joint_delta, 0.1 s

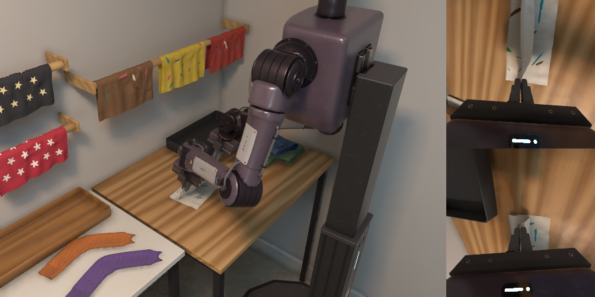R joints -5 -5 -14 84 8 -63 91, 466 -92 865, 28 10 -96, -96 -5 -28, 2. L joints 1 21 -28 89 -31 -56 -26, 445 121 871, 29 -14 -95, -96 -5 -29, 3. Torso joints 944. Base. Camera -330 1049 1822, 47 -70 -54, -82 -57 3

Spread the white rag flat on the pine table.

R529489516487488465494498 L523470536486441462517503 B500500500
